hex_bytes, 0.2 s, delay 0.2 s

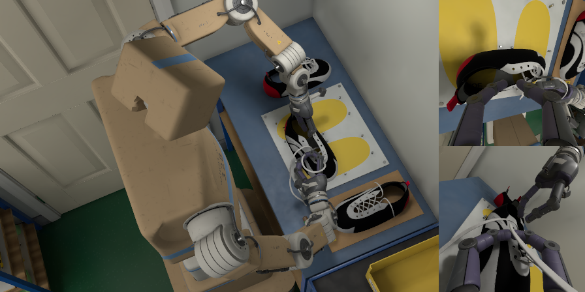R 83 1591 688, -15 5 99, 73 -67 14, 0, tips 0 -8 131, 0 5 131. L 89 1562 753, 16 94 -30, 46 -34 -82, 15, tips 0 16 146, 0 -15 147. Base. Camera 1660, -11 90 41, 99 12 0

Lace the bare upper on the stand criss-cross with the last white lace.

800800800800800800FFF8008008008008008008067D68CD7A07C2856E0C800800800800800800800800800
